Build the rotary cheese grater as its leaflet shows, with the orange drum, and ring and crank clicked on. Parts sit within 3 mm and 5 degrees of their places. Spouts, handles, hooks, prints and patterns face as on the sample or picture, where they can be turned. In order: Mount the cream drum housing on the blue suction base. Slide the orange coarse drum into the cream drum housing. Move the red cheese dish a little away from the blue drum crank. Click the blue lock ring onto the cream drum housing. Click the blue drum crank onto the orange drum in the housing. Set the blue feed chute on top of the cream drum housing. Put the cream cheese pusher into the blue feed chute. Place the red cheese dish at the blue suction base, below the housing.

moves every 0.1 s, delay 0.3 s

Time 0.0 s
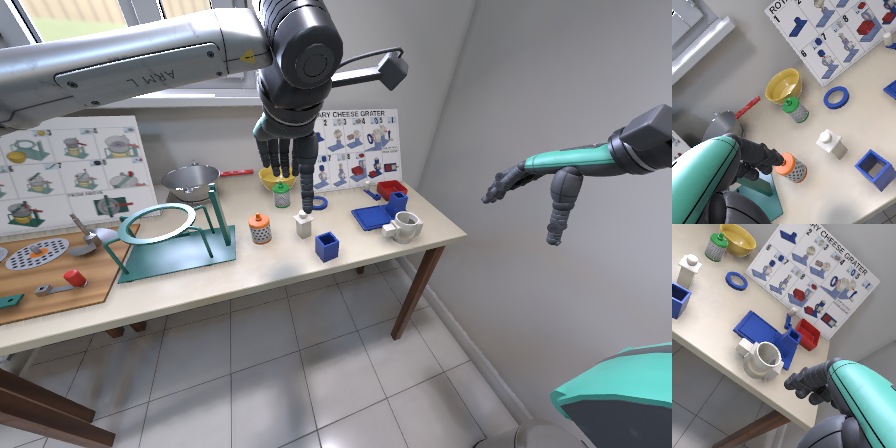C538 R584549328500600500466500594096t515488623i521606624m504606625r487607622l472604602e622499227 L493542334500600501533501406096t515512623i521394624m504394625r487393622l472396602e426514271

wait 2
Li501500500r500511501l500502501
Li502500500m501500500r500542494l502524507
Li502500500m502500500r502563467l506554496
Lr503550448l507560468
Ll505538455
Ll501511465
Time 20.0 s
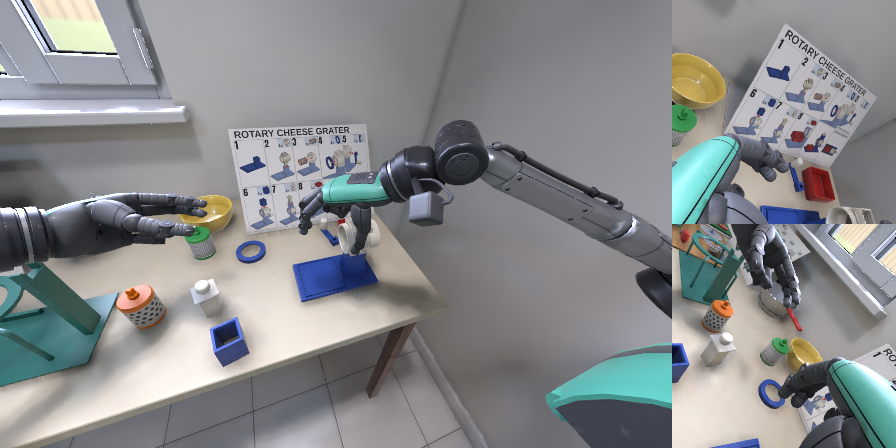C538 R503562323481598508407479531077t515501625i524593626m506593625r490540566l478540560e612545291 L452548318593527525532472409083t515502624i524405626m506405625r490460566l479461560e381538205

R446515493505489500500 L455487475501500499500
R447516493505490500500 L458488476501500498500
R447516493505490500500 L462490479502500498500
R447516493506489499500 L467492481502501498500
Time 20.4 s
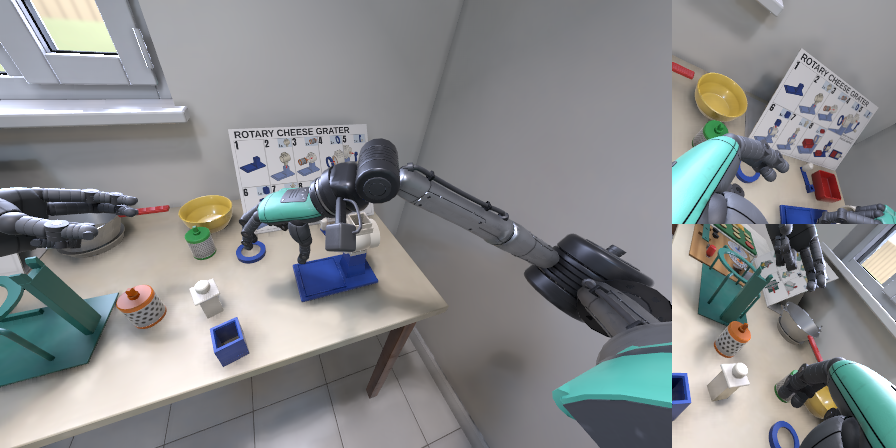C538 R480568320479597512404478516077t515501625i524593626m506593625r490540566l478540560e592557304 L433541307593526525532472409083t515502624i524405626m506405625r490460566l479461560e383532189

R447516493506488499500 L475494485e504499489
R447517493506488498500 L482496489501500499500
R448518493506487498500 L489497493
R450519493507486497500 L494500496501500499500
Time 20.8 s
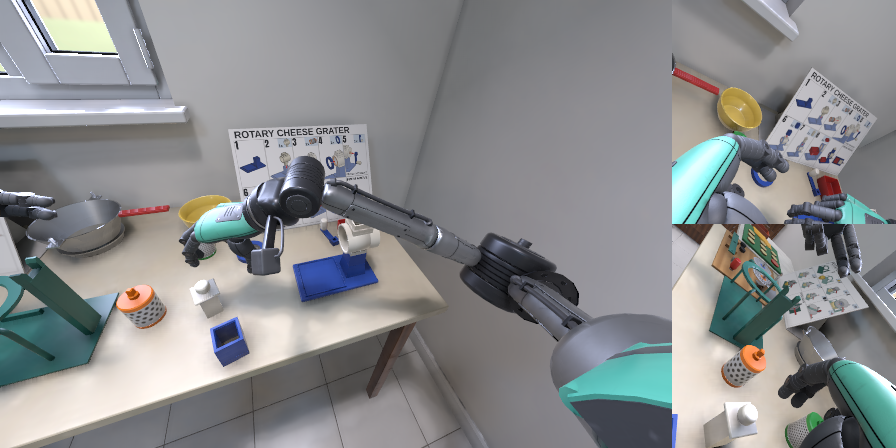C538 R458574317478596515402478499077t515501625i524593626m506593625r490540566l478540560e571562309 L416537298594523525531474409083t515502624i524405626m506405625r490460566l479461560e386527179

R453518494507486497500e455488500 L498500499
R457517495508485496500e458485498
R464516497508486496500e461488494 L500499500
R471514497507487496500
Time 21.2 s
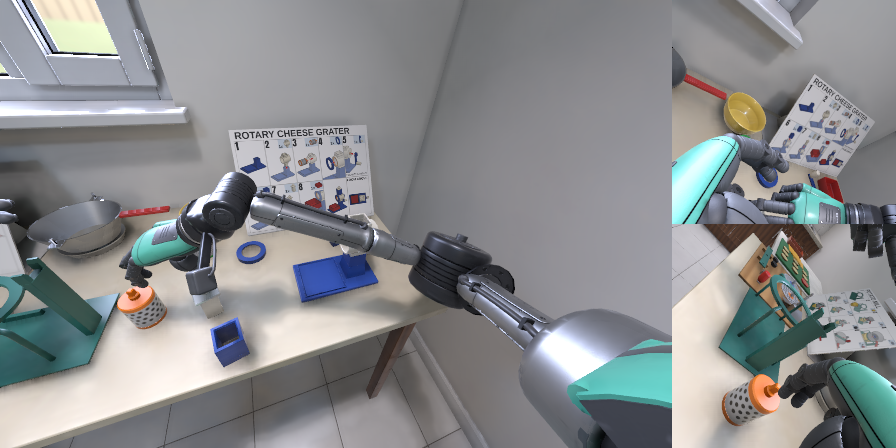C538 R435582314479596520404483479077t515501625i524593626m506593625r490540566l478540560e549562310 L411536295594522526531475408083t515502624i524405626m506405625r490460566l479461560e387527176

R480512499505489496500
R487509500504491496500
R492506501503494498500
R496503500502496499500e495494500
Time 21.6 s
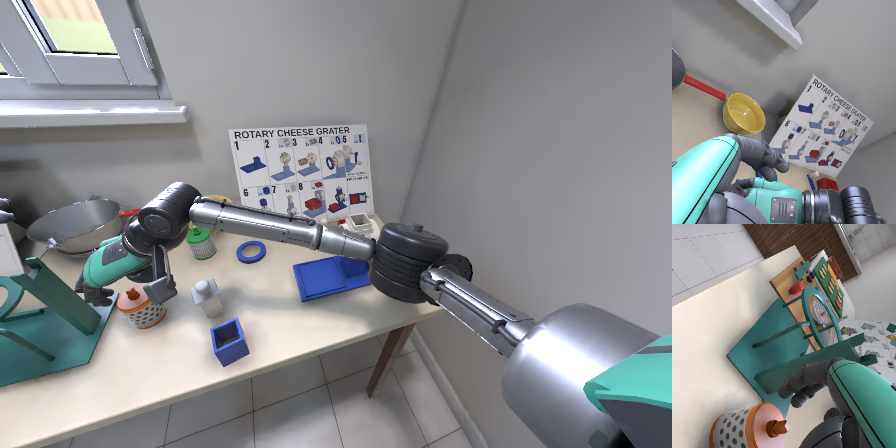C538 R420589312481595526409493458077t515501625i524593626m506593625r490540566l478540560e532556307 L411536295594522526531475408083t515502624i524405626m506405625r490460566l479461560e387527176

hold
R500500501
hold
hold
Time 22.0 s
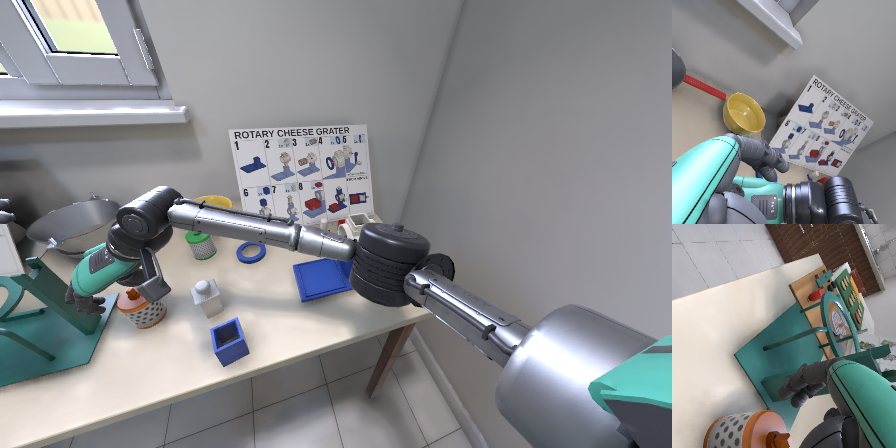C538 R415592312482594528414499449077t515501625i524593626m506593625r490540566l478540560e526554305 L411536295594522526531475408083t515502624i524405626m506405625r490460566l479461560e387527176

R500501500
R499504500e499495501
R497508501e497494500
R496510502t500502500i500498500m500497500e496496499
